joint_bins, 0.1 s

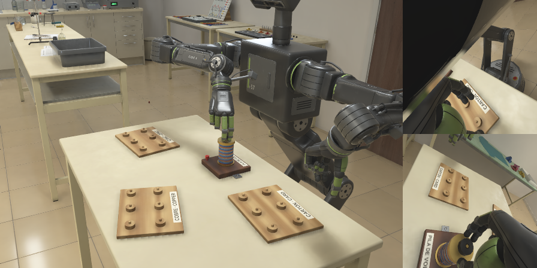R joints 97 12 -90 123 67 -65 55, 305 114 120, 1 -1 -100, 45 89 0, 36, tips 16 21 124, 24 72 125, 6 72 125, -10 40 62, -22 40 55. L joints 99 95 -90 85 123 -115 -110, 266 516 136, 0 0 -100, 35 94 0, 55, tips 15 -12 124, 24 -81 125, 7 -82 126, -9 -40 66, -21 -39 59. Torso joints 410. Base. Camera 907 1089 605, -43 -81 -39, -89 46 0

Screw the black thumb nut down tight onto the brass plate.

125 130 130 118 155 137 77 96 128 128 128 128 128 128 128 128 128 128 128 129 128 128 128 128 128 128 128 128 128 128 147 128 128 128 128 128 128 128 128 128 128 128 128 128 128 128 128 128 128 128
